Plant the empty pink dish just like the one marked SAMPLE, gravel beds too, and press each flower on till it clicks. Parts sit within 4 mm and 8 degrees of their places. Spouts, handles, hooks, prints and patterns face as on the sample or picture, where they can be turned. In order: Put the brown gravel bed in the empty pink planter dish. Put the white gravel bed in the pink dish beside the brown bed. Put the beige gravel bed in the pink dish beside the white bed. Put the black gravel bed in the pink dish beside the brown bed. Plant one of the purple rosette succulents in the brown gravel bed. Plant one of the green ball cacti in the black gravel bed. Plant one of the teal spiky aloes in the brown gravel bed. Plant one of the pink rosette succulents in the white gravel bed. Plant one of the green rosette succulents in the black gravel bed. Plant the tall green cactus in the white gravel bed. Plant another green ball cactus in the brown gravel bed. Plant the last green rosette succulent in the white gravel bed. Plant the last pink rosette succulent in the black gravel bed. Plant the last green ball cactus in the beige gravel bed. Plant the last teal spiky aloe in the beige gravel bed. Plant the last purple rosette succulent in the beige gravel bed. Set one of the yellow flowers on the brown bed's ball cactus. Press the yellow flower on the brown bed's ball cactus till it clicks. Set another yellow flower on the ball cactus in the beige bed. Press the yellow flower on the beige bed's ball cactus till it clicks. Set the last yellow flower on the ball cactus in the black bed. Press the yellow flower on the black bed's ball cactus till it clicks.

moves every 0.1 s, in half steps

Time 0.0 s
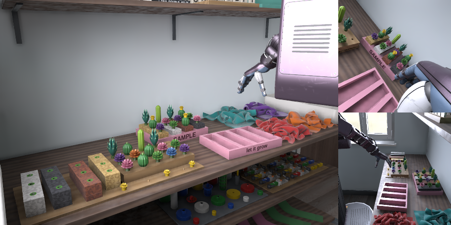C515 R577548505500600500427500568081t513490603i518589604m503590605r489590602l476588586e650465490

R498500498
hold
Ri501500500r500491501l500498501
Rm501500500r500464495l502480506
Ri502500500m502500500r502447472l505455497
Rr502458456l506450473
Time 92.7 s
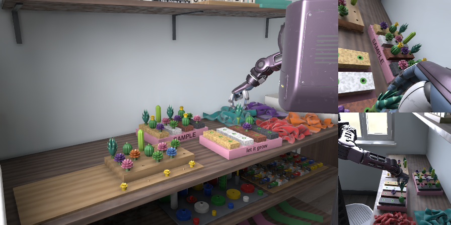C515 R575572545500600500405500530026t512519604i520557605m505558605r492534548l482535543e641500496

hold
hold
hold
R496500499
R494498499
hold
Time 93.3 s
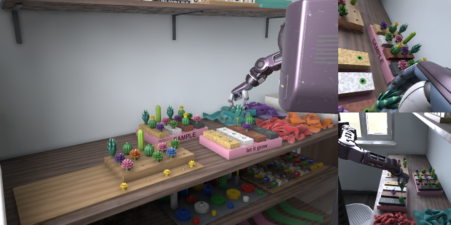C515 R575572545500600500405500530026t512519604i520557605m505558605r492534548l482535543e640500497

hold
hold
R498502498
R498508498
R498510498498500500500i499492498m501493498r500501499l500500499
R496510497
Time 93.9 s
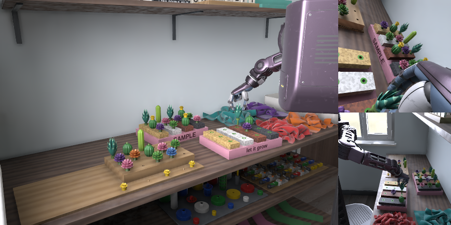C515 R575573545500600499405500530027t512519604i520557605m505558605r492535547l482535543e640500497

R496510499
R496510501
R496510501
R498512500
R498512498
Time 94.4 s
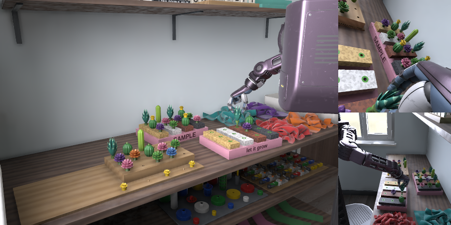C515 R574576545500600499405500530027t512519604i520557605m506558605r492535547l482535542e639502498

R498510498
R498512498
R498514498
R498514498
R498514498
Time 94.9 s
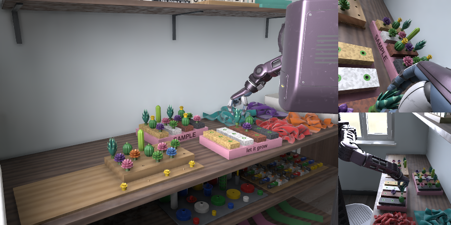C515 R574579545500600499405500530027t512519604i520557605m506558605r492535547l482535542e638503499

R498514500
R498516500
R498516498
R498514498
R498512498
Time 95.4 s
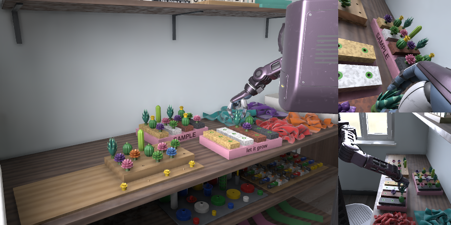C515 R574582545500600499405500530027t512519604i520557605m506558605r492535547l482535542e637505499

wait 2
Rt501512498i499494499m500494499r500501500
R498502498t500504500i500498500m500498500
Rt500499500i500501500m500501500r500499500
R498498498t500497500i500503500m500503500r500499500
R498486498t500496500i500505500m500505500
